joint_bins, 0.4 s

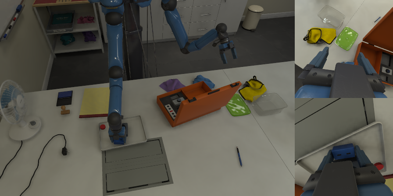R joints 28 45 40 0 -84 6, 608 -491 35, 0 0 -100, -55 -84 0, 69. L joints 30 24 119 17 -105 -16, 572 425 295, 64 4 -77, 6 -100 0, 94. Torso joints 642. Base. Camera 1293 -676 1182, -58 34 -74, 51 86 0

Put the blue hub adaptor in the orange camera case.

128 128 128 128 128 128 159 128 128 128 128 128 128 255 128 128 128 128
